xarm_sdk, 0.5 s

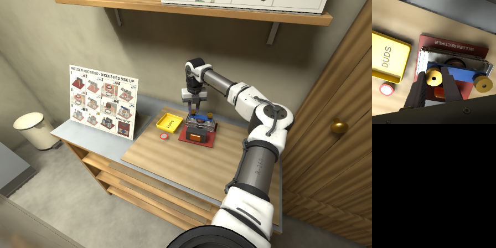R 819 230 954, 0 0 -100, 50 -87 0, 25. Base. Head 23 44. Camera 246 32 1456, 66 27 -70, 38 -92 0
arm.set_servo_cartesian([819.3, 229.9, 954.4, -179.9, 0.1, 30.1])
arm.set_gripper_position(194)
base.move(0.0, 0.0, 0.0)
head.move(22.6, 44.3)

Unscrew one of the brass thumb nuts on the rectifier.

arm.set_servo_cartesian([819.2, 229.8, 954.2, -179.9, 0.1, 43.6])
arm.set_gripper_position(310)
base.move(-0.2, -0.2, 0.0)
head.move(22.6, 44.2)
